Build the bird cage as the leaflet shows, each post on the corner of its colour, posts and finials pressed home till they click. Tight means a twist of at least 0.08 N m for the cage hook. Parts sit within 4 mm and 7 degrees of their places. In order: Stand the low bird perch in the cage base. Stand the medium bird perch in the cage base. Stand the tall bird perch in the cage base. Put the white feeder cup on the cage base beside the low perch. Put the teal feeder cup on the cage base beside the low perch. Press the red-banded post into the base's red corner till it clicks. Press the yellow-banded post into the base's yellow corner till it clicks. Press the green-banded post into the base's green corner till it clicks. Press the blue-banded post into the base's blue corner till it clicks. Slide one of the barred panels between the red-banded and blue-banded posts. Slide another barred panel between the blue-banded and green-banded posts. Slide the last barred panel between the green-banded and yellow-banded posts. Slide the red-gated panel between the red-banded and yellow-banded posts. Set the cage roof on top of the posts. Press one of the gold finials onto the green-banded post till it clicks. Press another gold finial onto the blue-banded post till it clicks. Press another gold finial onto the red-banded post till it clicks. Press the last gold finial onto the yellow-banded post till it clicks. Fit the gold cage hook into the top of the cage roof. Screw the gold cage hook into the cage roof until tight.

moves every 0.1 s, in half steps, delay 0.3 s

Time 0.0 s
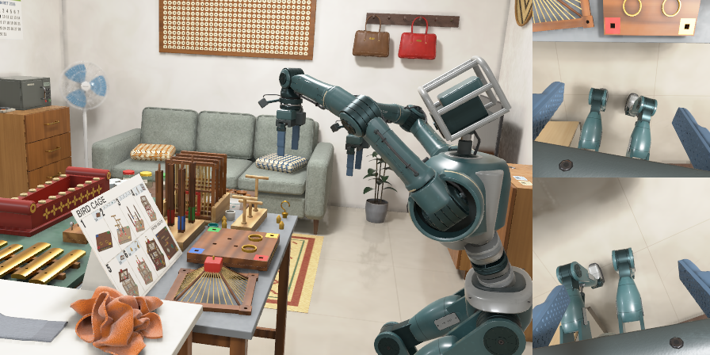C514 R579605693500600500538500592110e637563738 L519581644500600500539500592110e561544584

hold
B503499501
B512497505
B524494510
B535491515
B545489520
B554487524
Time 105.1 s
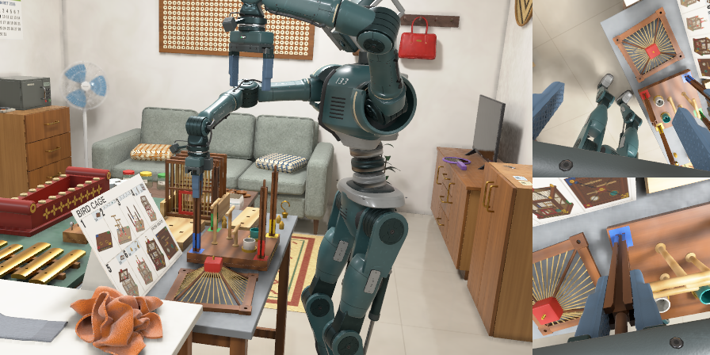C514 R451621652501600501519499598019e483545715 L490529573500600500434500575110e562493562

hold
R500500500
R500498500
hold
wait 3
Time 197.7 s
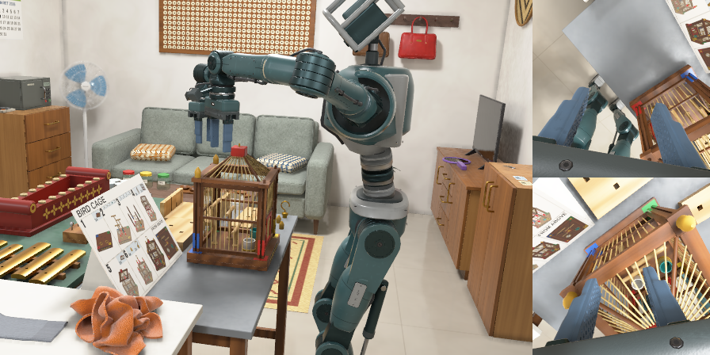C514 R453583680501600500555499584044e509524729 L473571590500600500450500587064e524518536

R563500553500518500500
R574500562500522500500
R581498566500524498500
R584500570500526498500
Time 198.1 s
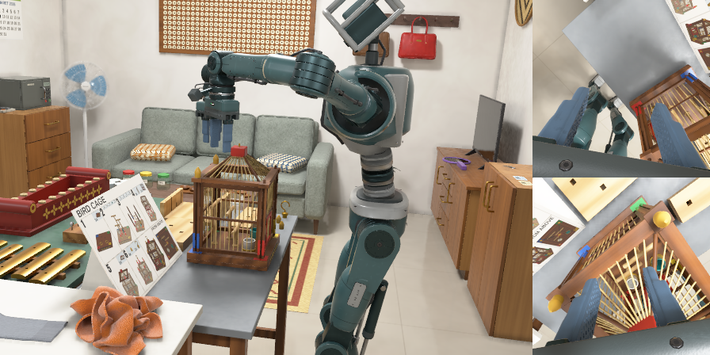C514 R462583688500600500563499578044e514522741 L473571590500600500450500587064e524518536

R584500570500526498500
R582500568500526498500
R582502568500526498500e572498572
R582512568500526498500e577500567
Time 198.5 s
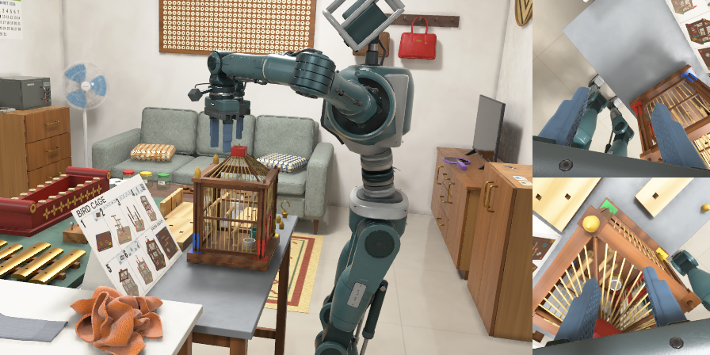C514 R479582702500600500576500565044e526520760 L473571590500600500450500587064e524518535

R579526567500528498500e576516561
R570548560502530500500e569528552
R560568552502530500500e559534542
R546584538500526498500e540538527
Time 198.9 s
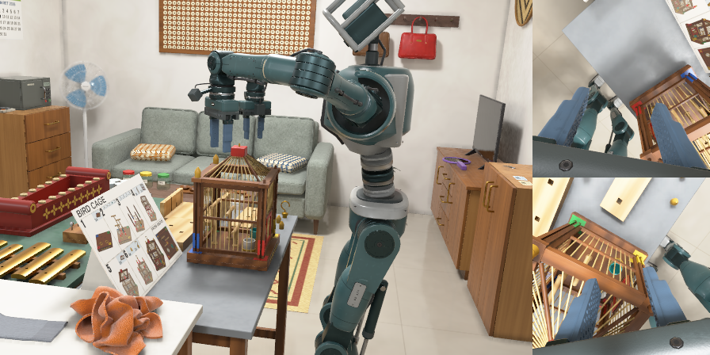C514 R496585717500600500587500550044e542521775 L473571590500600500450500587064e524518535

R536594530500526498500
R531600525500526500500
R529600523500526500500
R527598524500524500500
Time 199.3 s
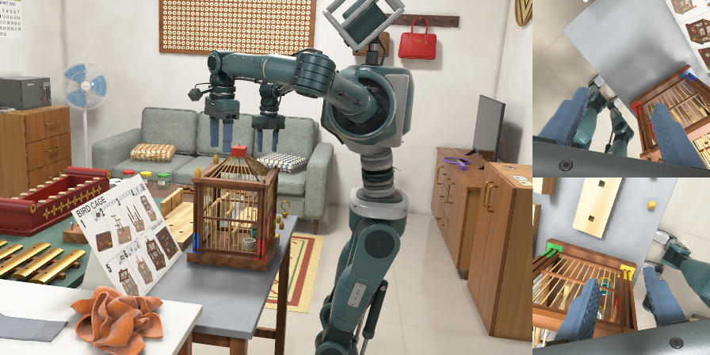C514 R507602726500600501595500531044e552529782 L473571590500600500450500587064e524518535

R527600524500524500500
R527600524500524500500e507534503
R527600524500524500500
R526598522500524502500
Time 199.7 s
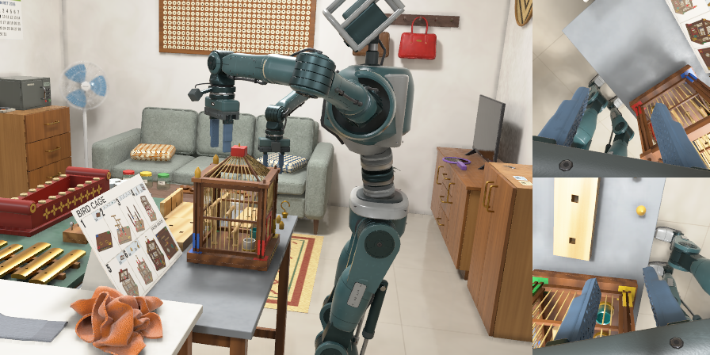C514 R512623731500600501599500512044e555539784 L473571590500600500450500587064e524518535

R528598521500524502500e512552500
R526592520500524500500e510550498
R522582520500522500500
R515562514500516500500
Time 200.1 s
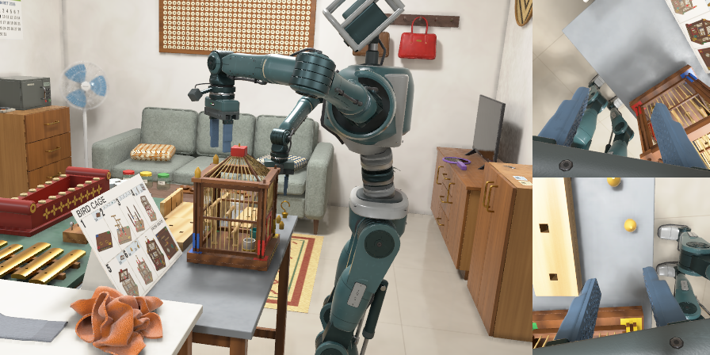C514 R519647736500600501600500492044e556548784 L473571590500600500450500587064e524518535

R512544510500510500500
R507520505
hold
R500500500
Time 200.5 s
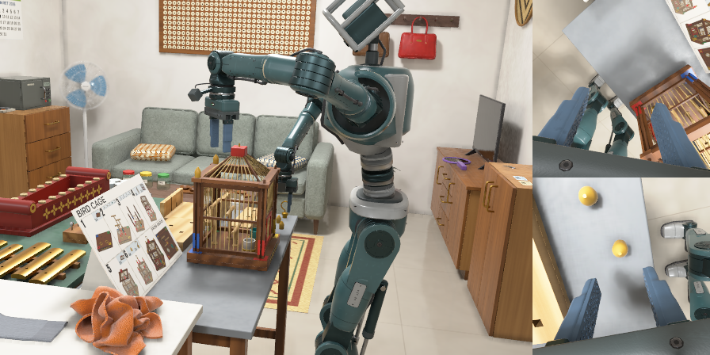C514 R522659739501600501598500482044e556555783 L473571590500600500450500587064e524518535

hold
R498502500
R499516506
R500532510500502502500
R500546512
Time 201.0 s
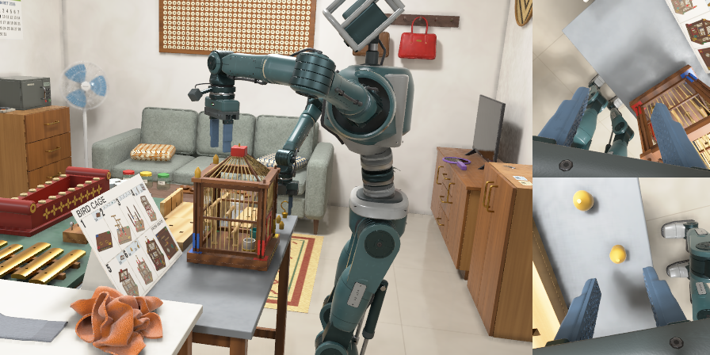C514 R522660739500600501598500482044e557555783 L473571590500600500450500587064e524518535

R500550510
R501546508
R500536502
R500522500
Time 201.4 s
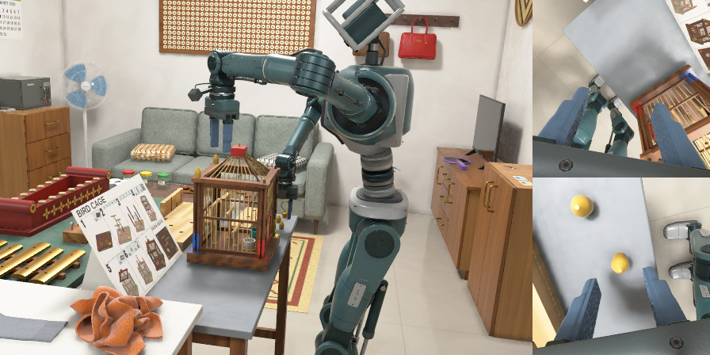C514 R522667741500600502598501481044e555559781 L473571590500600500450500587064e524518536

hold
hold
hold
R500498500500500500460
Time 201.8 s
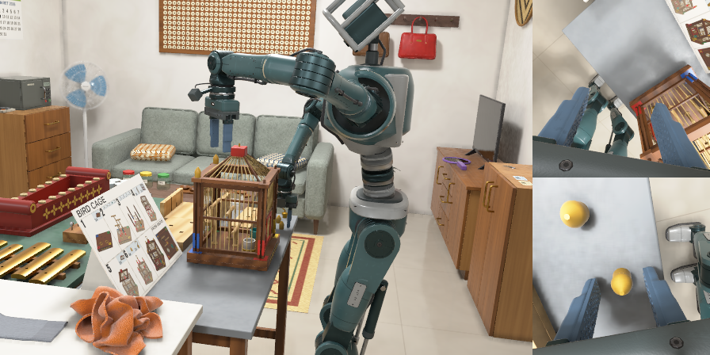C514 R523674742500600502598501481044e554562779 L473571590500600500450500587064e524518536

R500500500500500500460
R500500500500500500462
hold
hold
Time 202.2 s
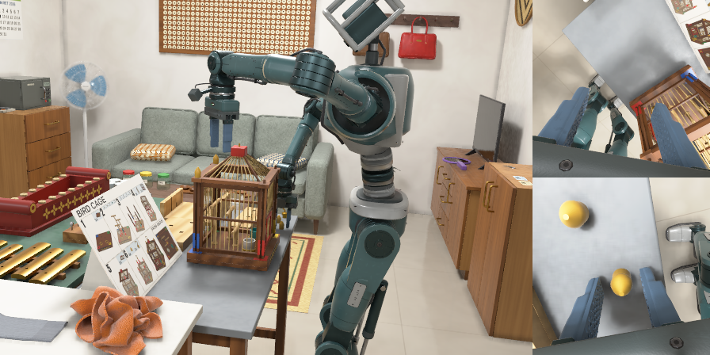C514 R523673742500600502598501481029e554562780 L473571590500600500450500587064e524518536

hold
R498490500
R498472498
R499448492e508470513
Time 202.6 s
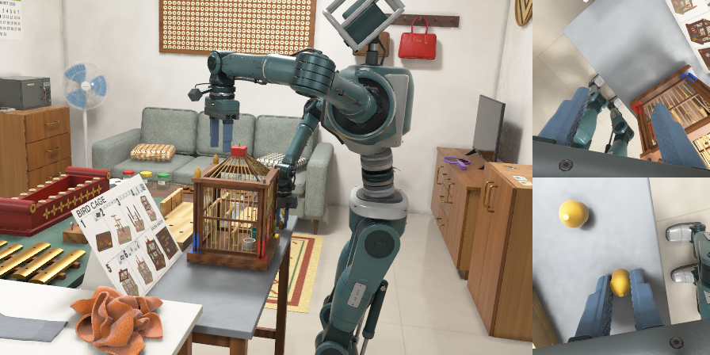C514 R523673742500600502598501481019e554562780 L473571590500600500450500587064e524518536

R498424480e511460516
R495408472e513458516
R492400469e515458516
R494394469e512458512
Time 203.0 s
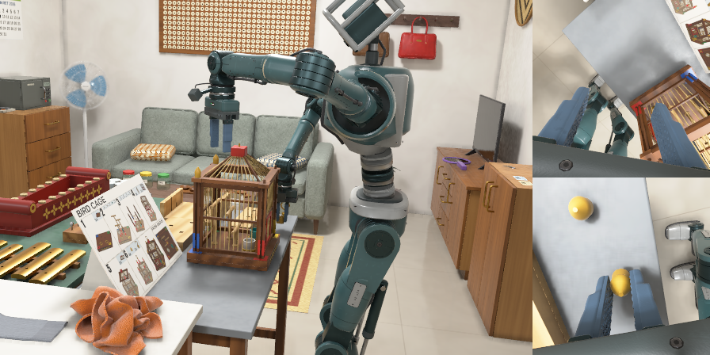C514 R522663740499600502598501481019e556557782 L473571590500600500450500587064e524518536

R494394469
R494394467
R493392465
R494392467
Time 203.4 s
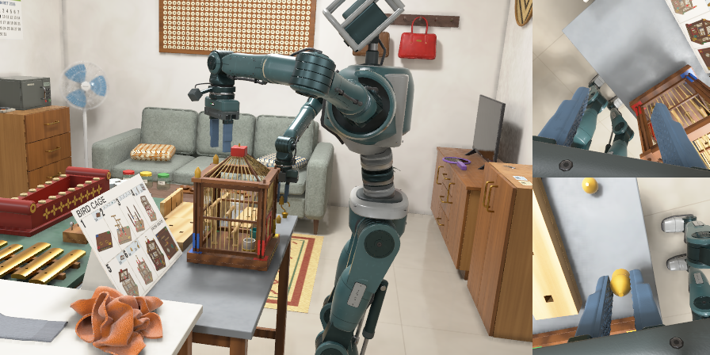C514 R521641733499600502598501481019e559548785 L473571590500600500450500587064e524518536

R492396469
R492396467e485458495 Le500502500
R493394465e478456492
R492398457e467454486
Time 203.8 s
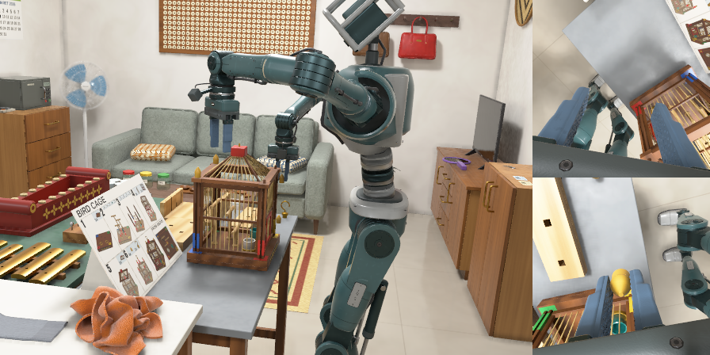C514 R519618726499600501598501481019e559541785 L473571590500600500450500587064e524518535

R490406445e448452473
R485422428
R481446410
R479468398
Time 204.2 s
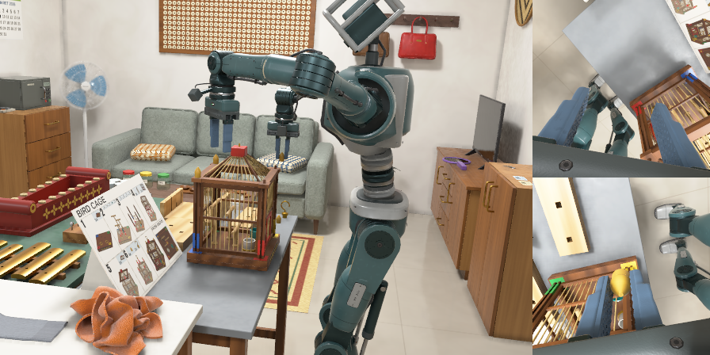C514 R517596717499600501598502481019e552531782 L473570590500600500450500587064e524518536

R478486390
R478496390e410484409
R478500390498498500500e419488403
R478502390e431490401
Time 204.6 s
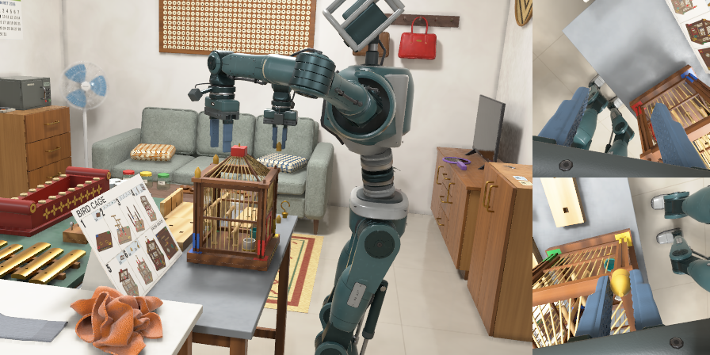C514 R513588696499600501598501481019e531525767 L473571590500600500450500587064e524518536

R477508388
R478514390
R478518392
R479522396
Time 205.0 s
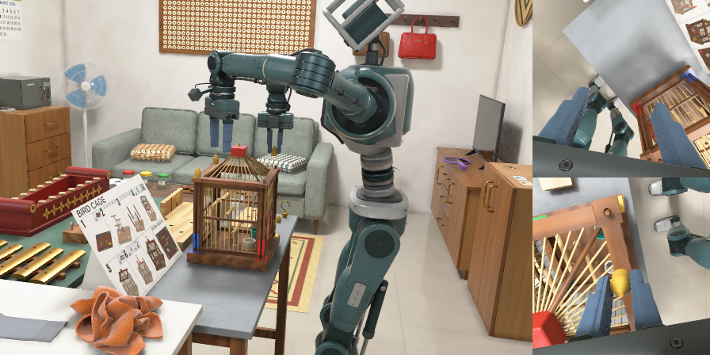C514 R508589672499600501598501482019e516523746 L473571590500600500450500587064e524518536

R478524404
R481524420
R486518444
R492512467
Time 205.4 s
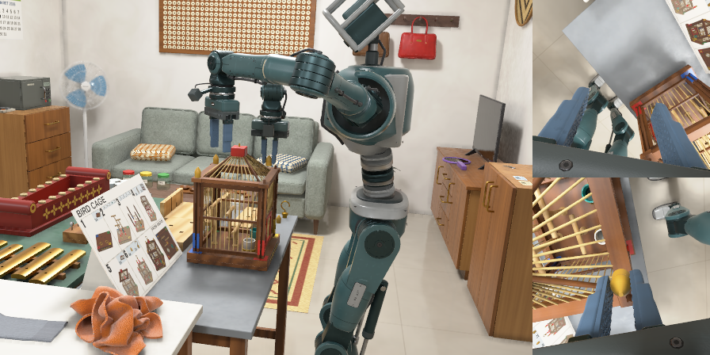C514 R504593650500600500598500482019e508526724 L473571590500600500450500587064e524518536

R495504487
hold
hold
R500500500
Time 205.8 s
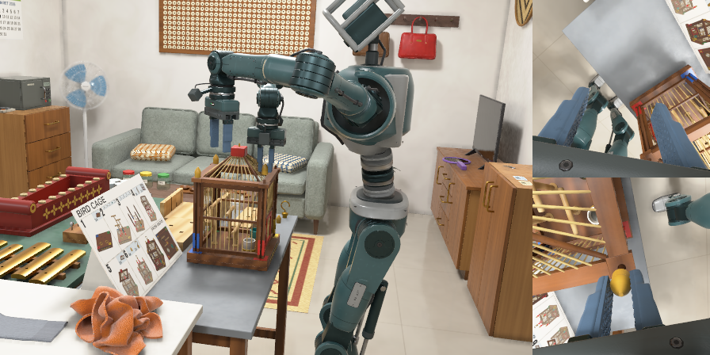C514 R502596642500600500598500482019e507529715 L473571590500600500450500587064e524518536

hold
R500506500
R500510500
R500512500
R500512500
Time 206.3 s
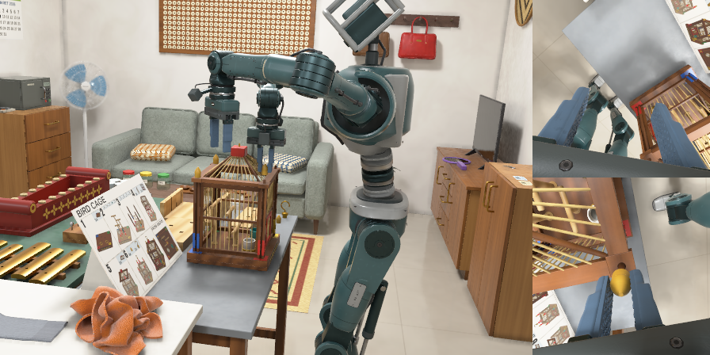C514 R502596642499600500598501482019e507529715 L473571590500600500450500587064e524518536

R500512500
R500512500
R500512500
R500510500
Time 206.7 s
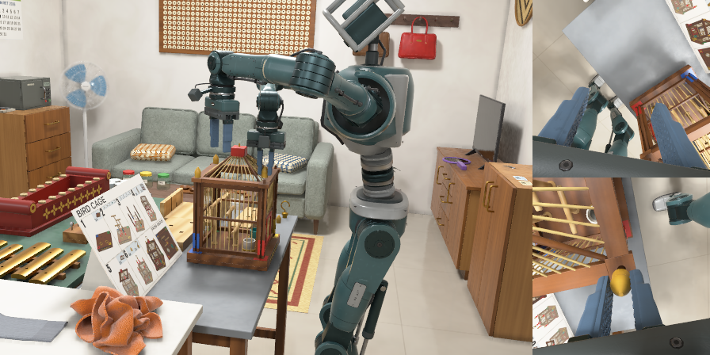C514 R502598642499600500598501482019e507530715 L473571590500600500450500587064e524518536

R500510500
R500510500
R500512500
R500510500
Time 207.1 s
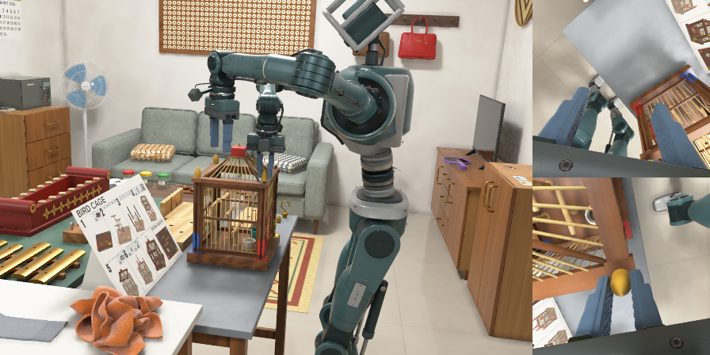C514 R502601642500600500598500482019e507531715 L473571590500600500450500587064e524518536

R500510500
R500510502
R500514502
R500516502
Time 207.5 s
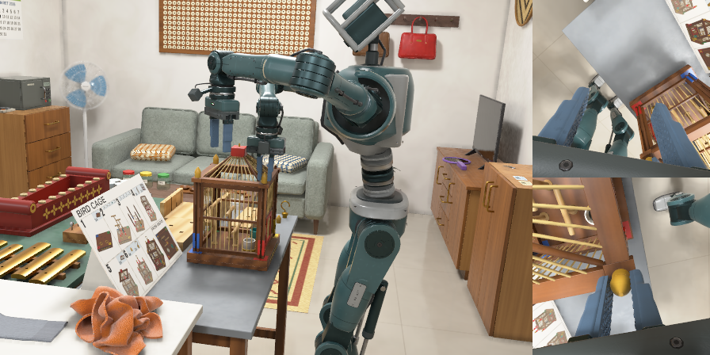C514 R502602641499600500598501482019e507532715 L473570590500600500450500587064e524518536

R500520502
R500520502
R500500500
hold
hold
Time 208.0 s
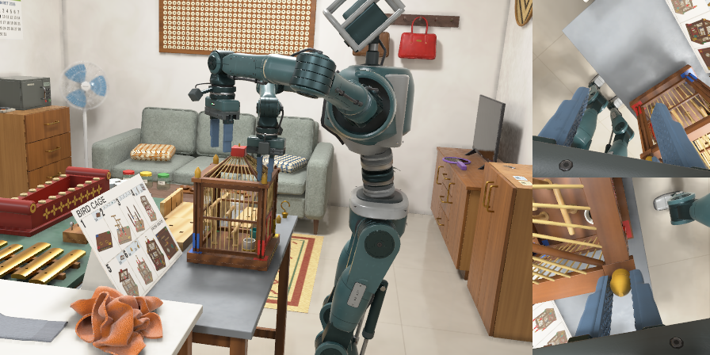C514 R502603641499600499598501482019e507532715 L473570590500600500450500587064e524518535

hold
hold
hold
R500496502
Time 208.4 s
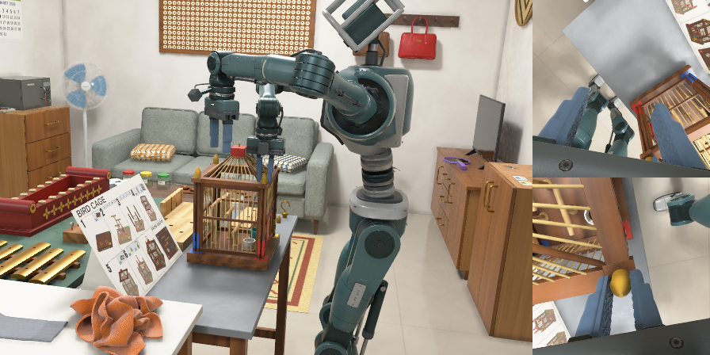C514 R502603641499600500598501482019e507532715 L473571590500600500450500587064e524518536

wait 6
R500500500
hold
hold
hold
R500500500500500500517
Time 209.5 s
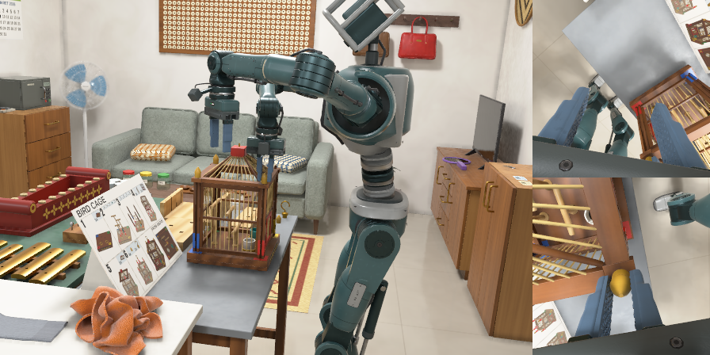C514 R502603641499600500598501482019e507532715 L473571590500600500450500587064e524518536

hold
hold
hold
R500492502
R500472502
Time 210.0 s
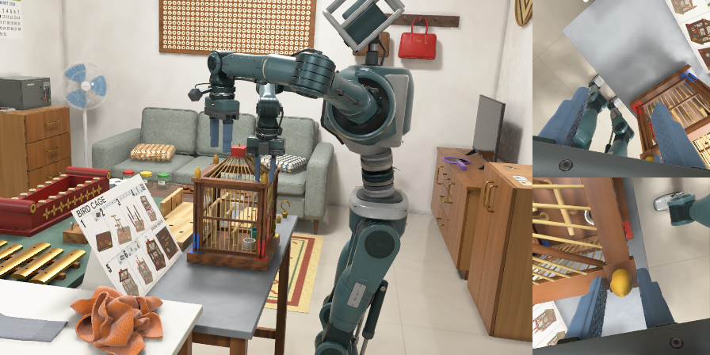C514 R502603641499600500598501482036e507532715 L473571590500600500450500587064e524518536

R500450500
R500432500
R503430514
R506444546
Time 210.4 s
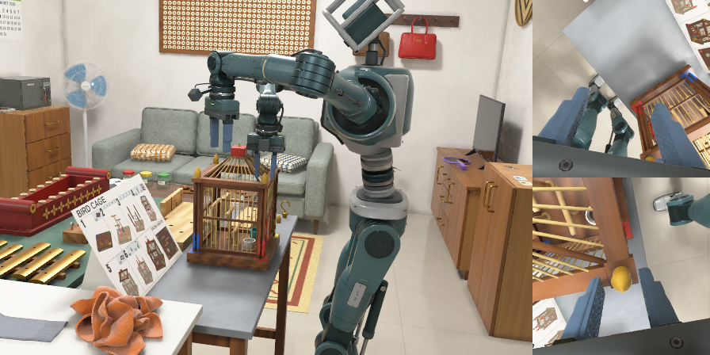C514 R502597642499600500598501482036e507530715 L473571590500600500450500587064e524518536

R512464577
R514482599
R516496607
R517502613
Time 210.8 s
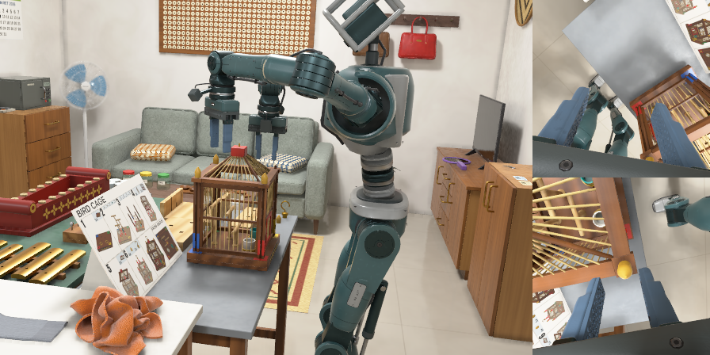C514 R504585650499600500598501482036e509523725 L473571590500600500450500587064e524518535

R519502612
R518502610
R516502611
R517502613
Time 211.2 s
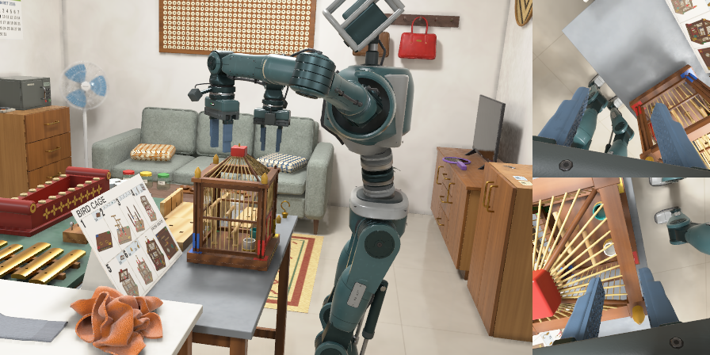C514 R508585676498600500598501482036e517524748 L473571590500600500450500587064e524518535

R516502611e586508592
R516502611e595510584
R516508609e599518575
R516522607e599528563
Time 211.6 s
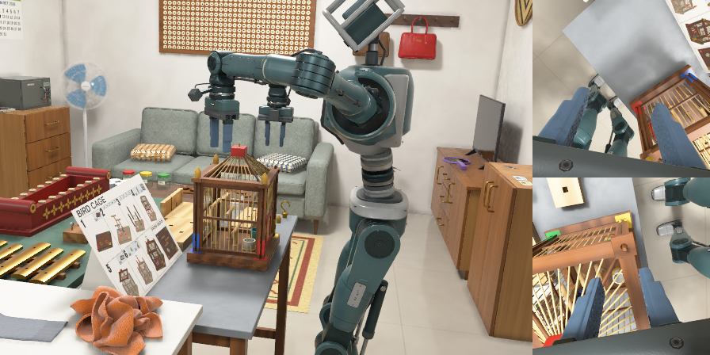C514 R511585697498600500598502482036e533526769 L473571590500600500450500587064e524518535

R515542601e597534553
R514562589e584538537
R511578573e570536528
R509590561
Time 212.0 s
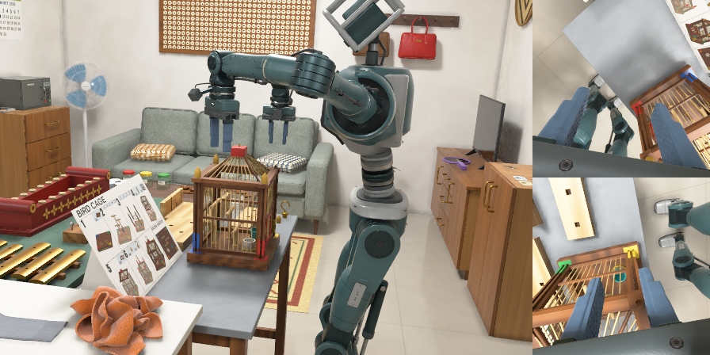C514 R514590720499600500598501482036e554531783 L473570590500600500450500587064e524518535

R508598555
R507600551
R507598550500502500500
R507596550
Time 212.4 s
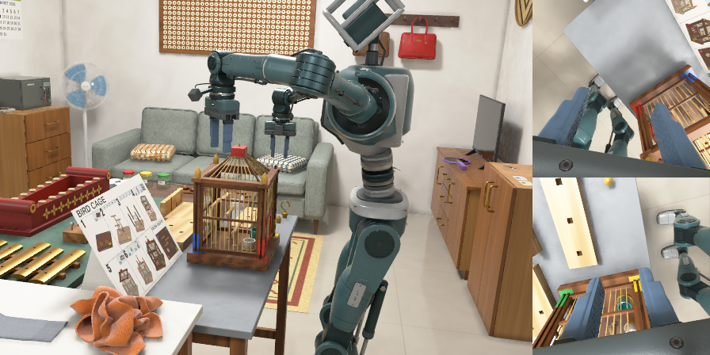C514 R517611736500600501598500482036e567539788 L473571590500600500450500587064e524518535

R507598550500500500500
R507600550
R509596547e496514499
R508592545
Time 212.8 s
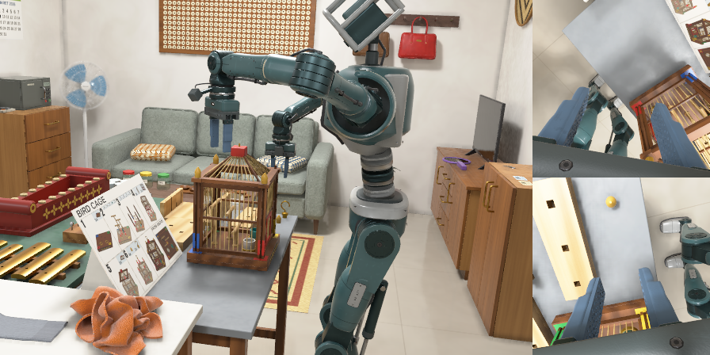C514 R519630745500600501598500481036e571545788 L473571590500600500450500587064e524518535

R503576540
R505558529
R504536520
R501516508
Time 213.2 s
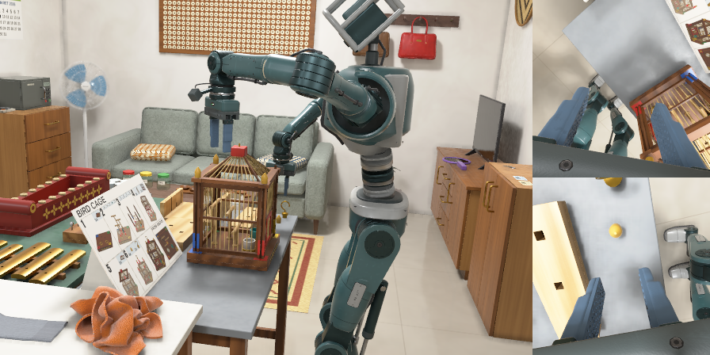C514 R520649755501600501598499482036e569549788 L473571590500600500450500587064e524518535

hold
hold
hold
hold
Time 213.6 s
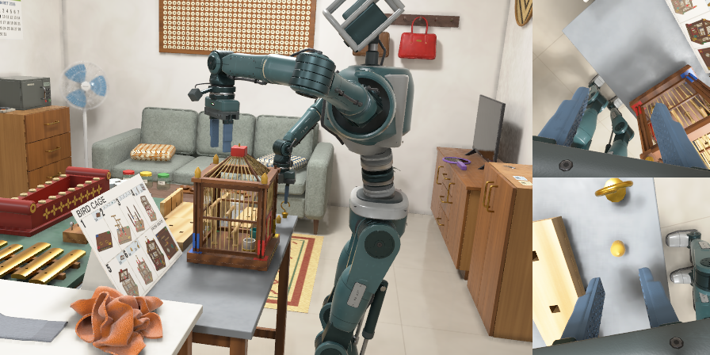C514 R521654757500600501598500482036e569550787 L473571590500600500450500587064e524518536

R499514504500500500508
R499532506
R500550510
R500558510
R499556508
R501550506
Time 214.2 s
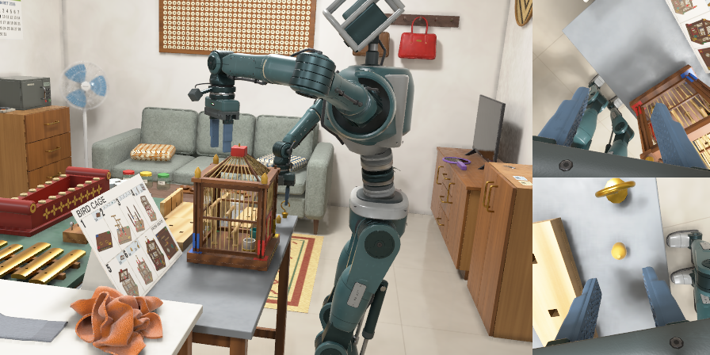C514 R521658758501600501598500482044e566553786 L473571590500600500450500587064e524518536

R501542504
R500534502
R500520500
hold
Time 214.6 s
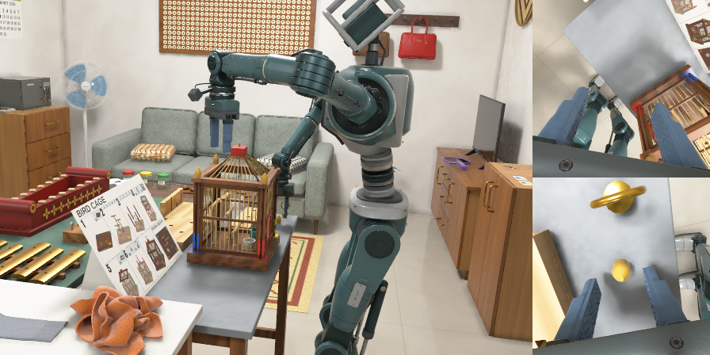C514 R521671760501600501598499482044e562558784 L473571590500600500450500587064e524518536

hold
hold
R500500500502500500460
R500500500502500500460
R500500498500500500460
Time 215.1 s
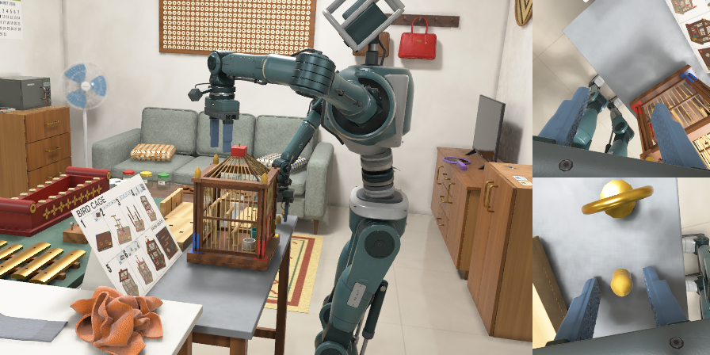C514 R521673760501600501598500482044e561560783 L473571590500600500450500587064e524518536

hold
hold
hold
R500490500
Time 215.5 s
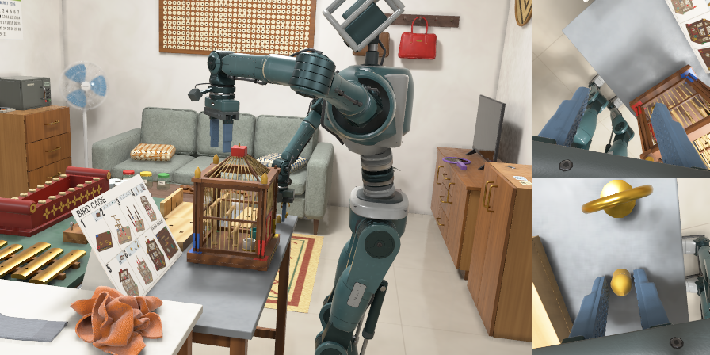C514 R521673760501600502598500482020e561560783 L473571590500600500450500587064e524518536

R499474496
R497454482e508474509
R495438462
R494426444
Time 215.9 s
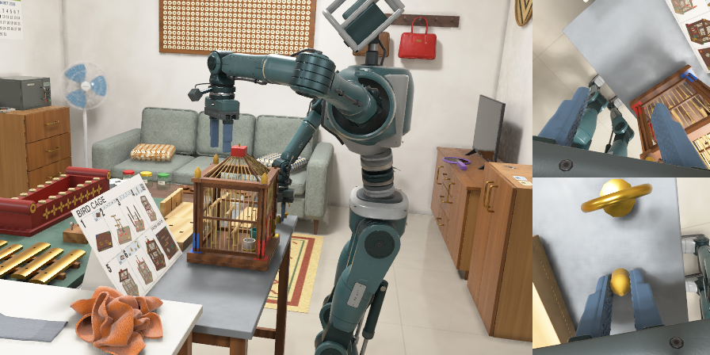C514 R521671759501600501598500482019e562559784 L473571590500600500450500587064e524518536

R492418434
R491416430
R491418430
R491418430
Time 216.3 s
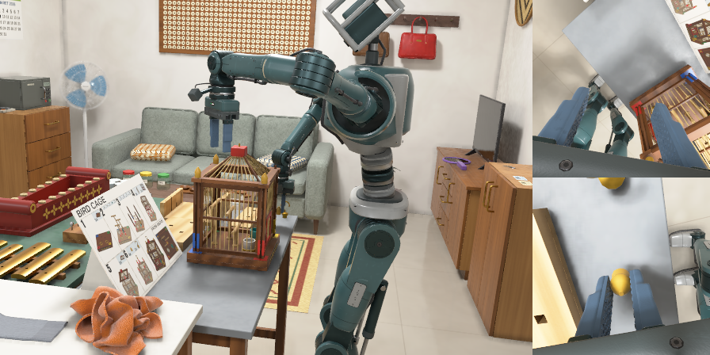C514 R519658751500600502598500482019e563553785 L473571590500600500450500587064e524518536

R491416430e470478493
R491416430e464478490
R491416430e459480487
R491418430e454480484
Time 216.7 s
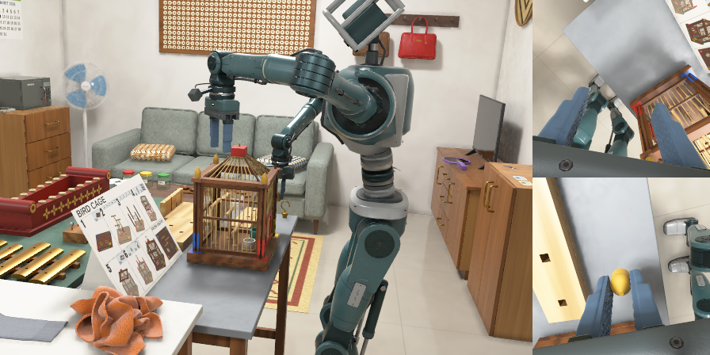C514 R517640736500600502598501481019e559549785 L473571590500600500450500587064e524518535

R492418432e449476479
R494418432e444468474
R491416430
R491416430
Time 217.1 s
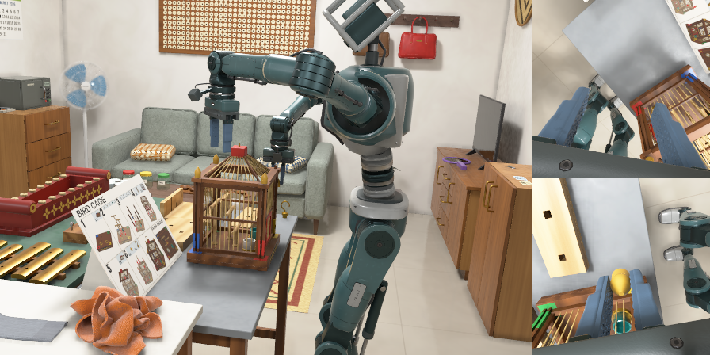C514 R515620719500600502598501481019e550544782 L473571590500600500450500587064e524518536

R491416430
R492424432
R492436434
R494464448
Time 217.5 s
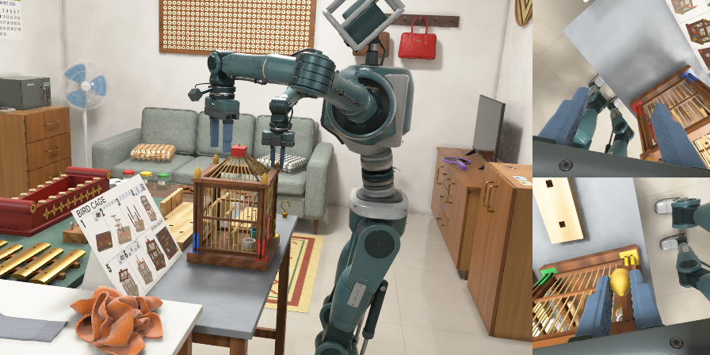C514 R513604706499600501598501481019e537537774 L473571590500600500450500587064e524518536

R495504471
R498524490
hold
hold
